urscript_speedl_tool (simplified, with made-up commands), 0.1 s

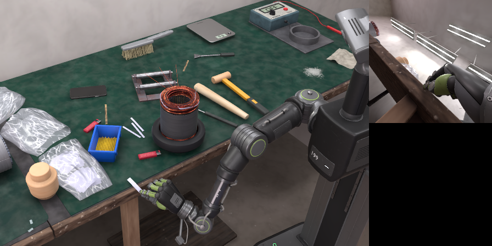R -92 1105 994, -84 21 50, -30 -95 -9, 0, tips 25 46 112, 25 61 112, 6 50 71, -12 46 64, -26 44 58. Camera 1877, 2 63 78, 100 -3 0

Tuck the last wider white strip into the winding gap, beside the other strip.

speedl(in_tool([-0.002, 0.018, -0.009, 0.00, 0.00, 0.00]), a=5)
rq_move(255)
set_thumb([0.000, 0.000, 0.000])
set_index([0.000, 0.000, 0.000])
set_middle([0.000, 0.000, 0.000])
set_ring([0.000, 0.000, 0.000])
set_little([0.000, 0.000, 0.000])
